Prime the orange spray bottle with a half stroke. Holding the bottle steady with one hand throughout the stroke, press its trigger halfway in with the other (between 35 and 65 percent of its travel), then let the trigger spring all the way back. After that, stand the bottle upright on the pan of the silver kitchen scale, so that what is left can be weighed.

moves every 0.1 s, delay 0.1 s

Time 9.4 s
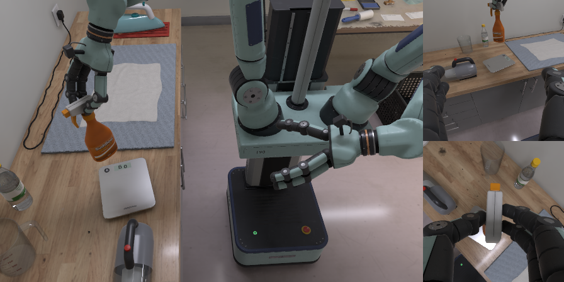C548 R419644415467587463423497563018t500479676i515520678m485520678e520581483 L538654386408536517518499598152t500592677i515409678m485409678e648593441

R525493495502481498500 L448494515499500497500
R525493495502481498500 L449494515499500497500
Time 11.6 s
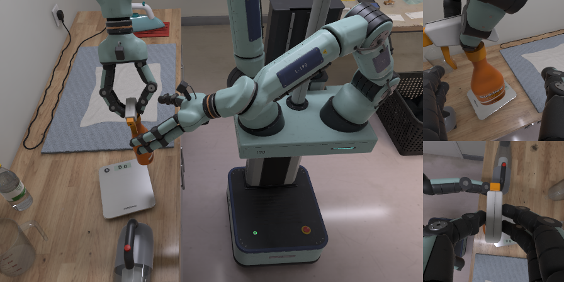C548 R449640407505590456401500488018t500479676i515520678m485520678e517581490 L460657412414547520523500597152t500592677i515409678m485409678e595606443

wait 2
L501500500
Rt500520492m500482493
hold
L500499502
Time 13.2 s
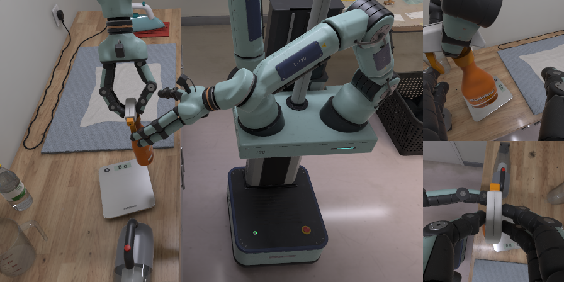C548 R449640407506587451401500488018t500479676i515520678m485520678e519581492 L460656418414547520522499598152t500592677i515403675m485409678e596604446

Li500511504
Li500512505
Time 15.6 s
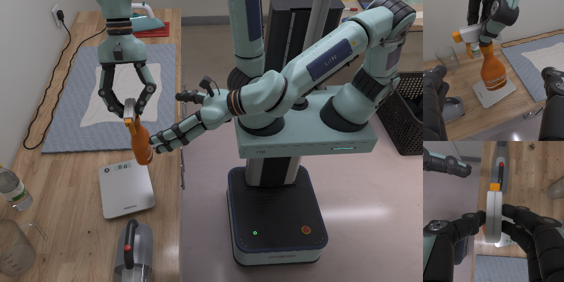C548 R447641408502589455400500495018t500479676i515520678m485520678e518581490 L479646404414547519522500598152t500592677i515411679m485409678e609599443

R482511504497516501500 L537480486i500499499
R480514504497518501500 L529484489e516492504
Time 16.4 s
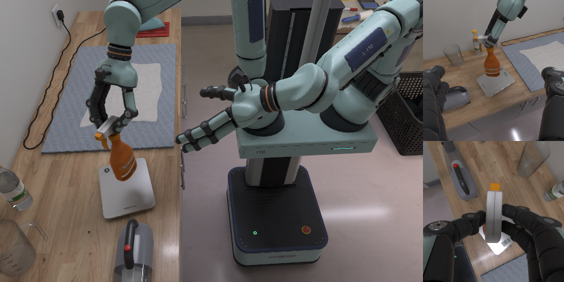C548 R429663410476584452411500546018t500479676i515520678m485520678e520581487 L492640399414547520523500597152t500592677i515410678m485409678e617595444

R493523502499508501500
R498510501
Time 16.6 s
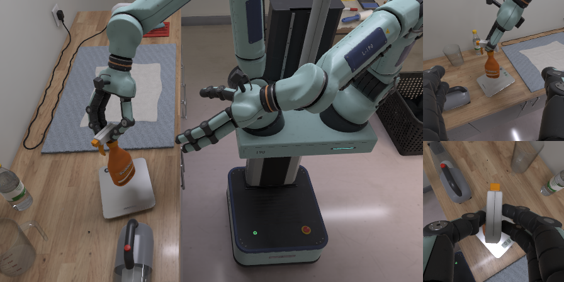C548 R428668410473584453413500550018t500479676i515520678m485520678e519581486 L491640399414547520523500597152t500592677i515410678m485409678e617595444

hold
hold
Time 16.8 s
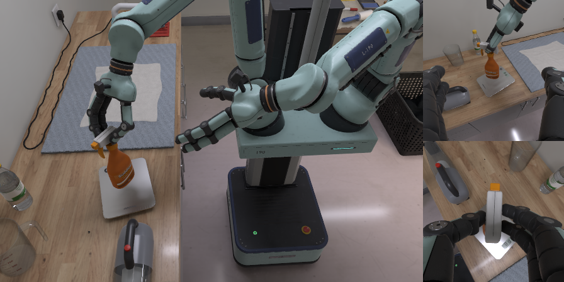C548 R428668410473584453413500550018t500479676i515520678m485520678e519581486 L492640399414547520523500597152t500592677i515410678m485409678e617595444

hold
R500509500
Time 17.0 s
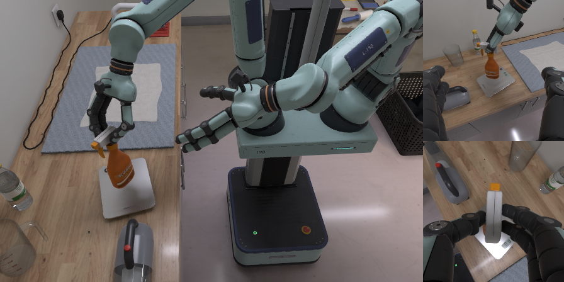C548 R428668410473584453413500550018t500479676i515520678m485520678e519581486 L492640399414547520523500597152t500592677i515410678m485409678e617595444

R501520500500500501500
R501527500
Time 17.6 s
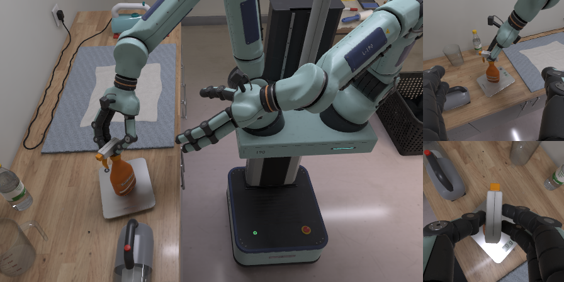C548 R428681410472584454413498550018t500479676i515520678m485520678e514582485 L492640399414547520523500597152t500592677i515410678m485409678e617595444

R501505500
R501503501
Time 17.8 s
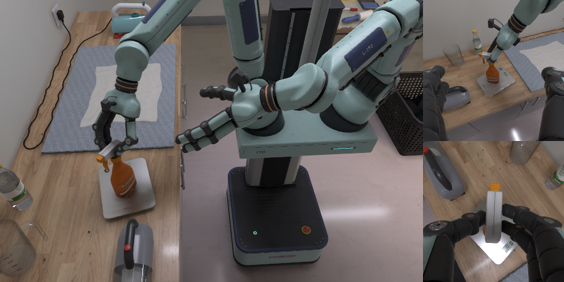C548 R428683410471584454413497550018t500479676i515520678m485520678e513582485 L492640399414547520523500597152t500592677i515410678m485409678e617595444

R501500501
hold
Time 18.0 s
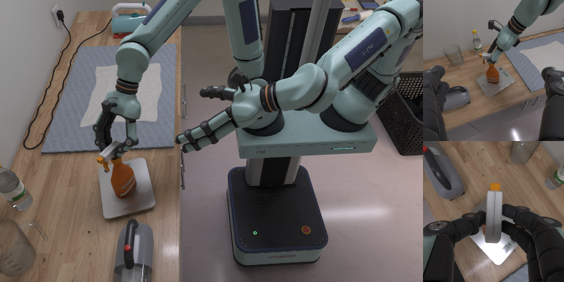C548 R428683410471584454413498550018t500479676i515520678m485520678e513582485 L492640399414547520523500597152t500592677i515410678m485409678e617595444

hold
R500500500t500515494i500488495m500487494
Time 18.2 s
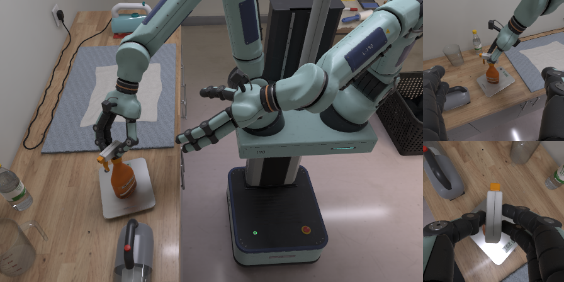C548 R428683410471584454413498550018t500479676i515520678m485520678e513582485 L492640399414547520523500597152t500592677i515410678m485409678e617595444

Rt500505498i500496498m500495498
Rt500499500i500501500m500501500
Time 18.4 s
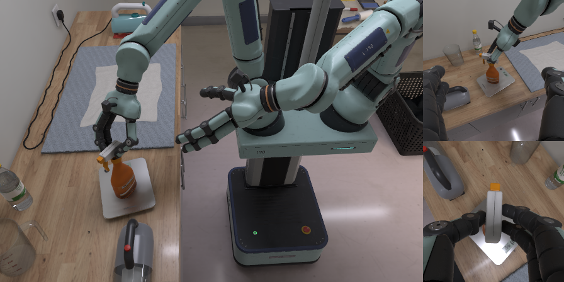C548 R428683410471584454413498550020t500478676i515520678m485520678e513582485 L492640399414547520523500597152t500592677i515410678m485409678e617595444

hold
Rt500499500m500501500
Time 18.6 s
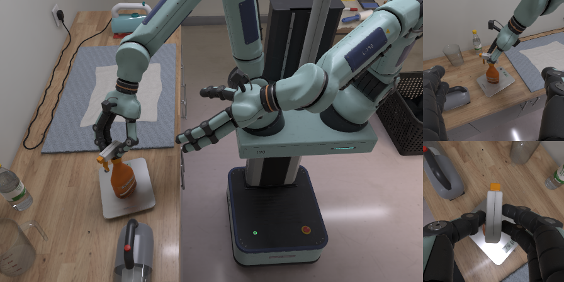C548 R428683410471584454413497550022t500477676i515521678m485521678e513582485 L492640399414547520523500597152t500592677i515410678m485409678e617595444

Ri500501500
Rt500497500i500503500m500503500
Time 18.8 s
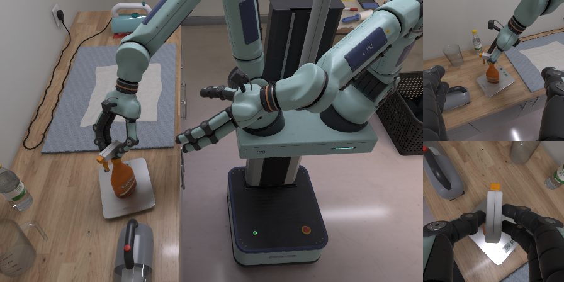C548 R428683410471584454413497550023t500477676i515522678m485522678e513582485 L492640399414547520523500597152t500592677i515410678m485409678e617595444

Rt500493500i500507500m500507500
Rt500493500i500507500m500508500
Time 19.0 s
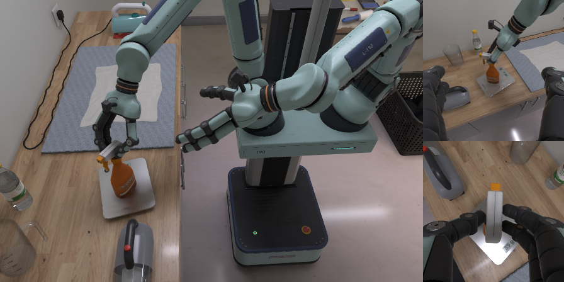C548 R428683410471584454413497550028t500474676i515524678m485524678e513582485 L492640399414547520523500597152t500592677i515410678m485409678e617595444

Ri500505500m500505500
hold
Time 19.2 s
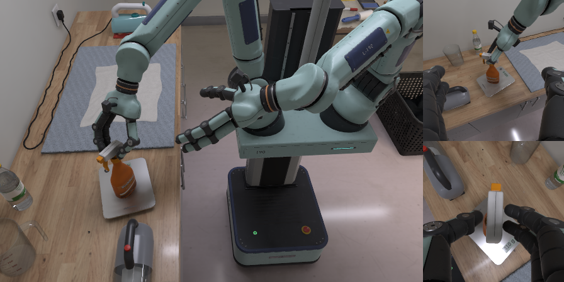C548 R428683410471584454413497550037t500470676i515529678m485529678e513582485 L492640399414547520523500597152t500592677i515410678m485409678e617595444

hold
R501498501t500498500i500502500m500502500
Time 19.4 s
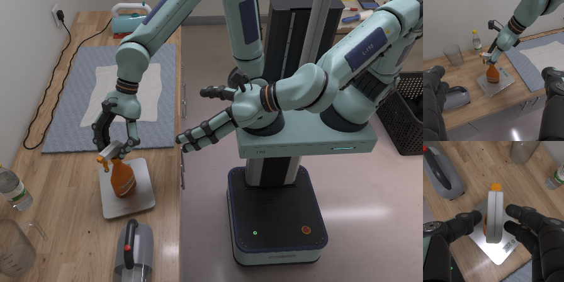C548 R428683410471584454413497550037t500469676i515529678m485529678e513582485 L492640399414547520523500597152t500592677i515410678m485409678e617595444

R504489506t500495500i500505500m500505500e513498500
R508477513t500492500i500508500m500508500
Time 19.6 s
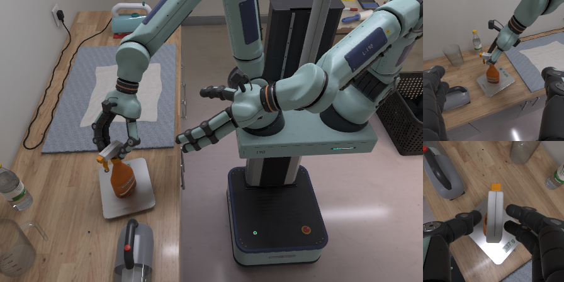C548 R429680412471584454413497550043t500466677i515532678m485532678e515581485 L491640399414547520523500597152t500592677i515410678m485409678e617595444

R513464519t500490500i500510500m500510500
R516457523t500493500
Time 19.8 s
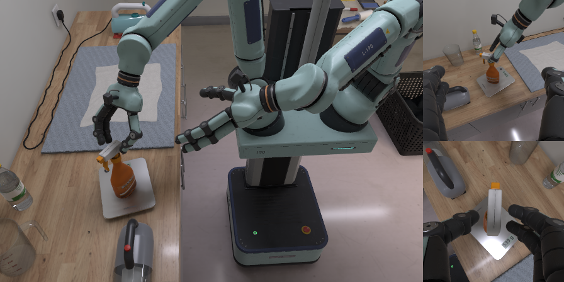C548 R431675415471584454413497550052t500462677i515536678m485536678e522581487 L492640399414547520523500597152t500592677i515410678m485409678e617595444

R516455524
R515457524
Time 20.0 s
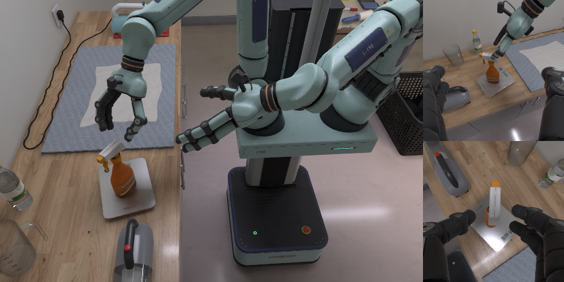C548 R434665420471583453413497550059t500459676i515540678m485540678e530581490 L492640399414547520523500597152t500592677i515410678m485409678e617595444

R512464520
R509474515
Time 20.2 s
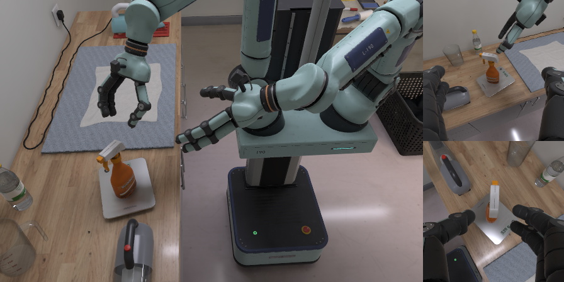C548 R437657425470583453413497550060t500458676i515540678m485540678e537581493 L492640399414547520523500597152t500592677i515410678m485409678e617595444

R505486508
hold
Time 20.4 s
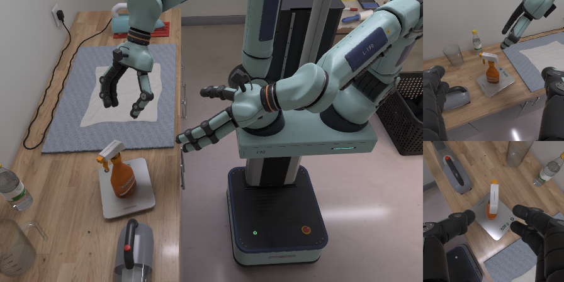C548 R438654427471584454413497550060t500458676i515540678m485541678e539581494 L492640399414547520523500597152t500592677i515410678m485409678e617595444

hold
hold
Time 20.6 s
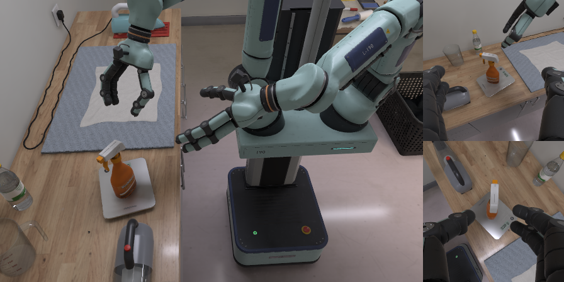C548 R438654427471584454413497550060t500458676i515540678m485541678e539581494 L492640399414547520523500597152t500592677i515410678m485409678e617595444

hold
hold
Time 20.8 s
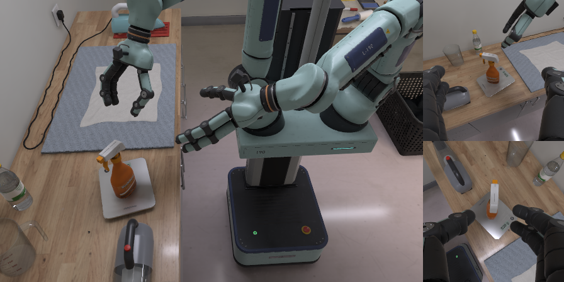C548 R438654427471584454413497550060t500458676i515540678m485541678e539581494 L492640399414547520523500597152t500592677i515410678m485409678e617595444

hold
hold
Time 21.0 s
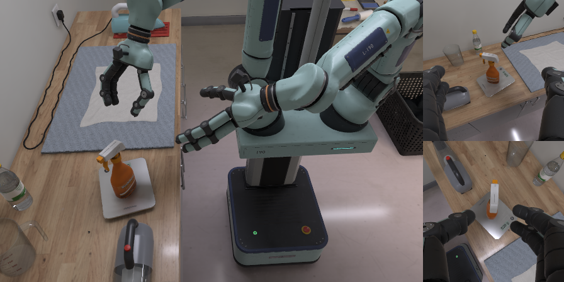C548 R438654427471584454413497550060t500458676i515540678m485541678e539581494 L492640399414547520523500597152t500592677i515410678m485409678e617595444

hold
hold
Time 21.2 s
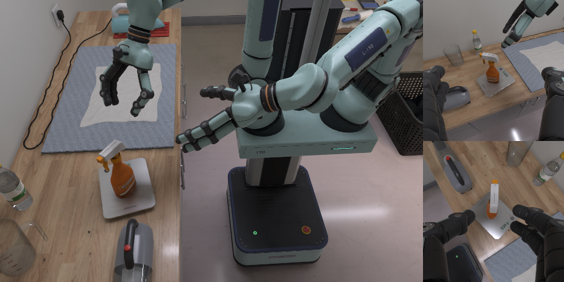C548 R438654427471584454413497550060t500458676i515540678m485541678e539581494 L492640399414547520523500597152t500592677i515410678m485409678e617595444

hold
hold
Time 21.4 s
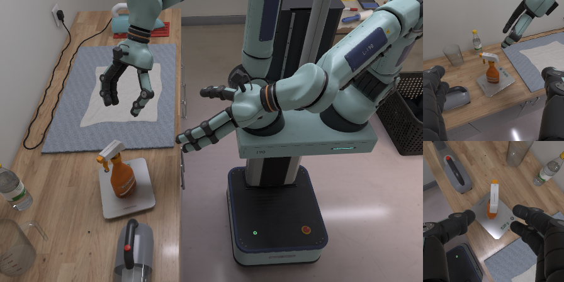C548 R438654427471584454413497550060t500458676i515540678m485541678e539581494 L492640399414547520523500597152t500592677i515410678m485409678e617595444

done
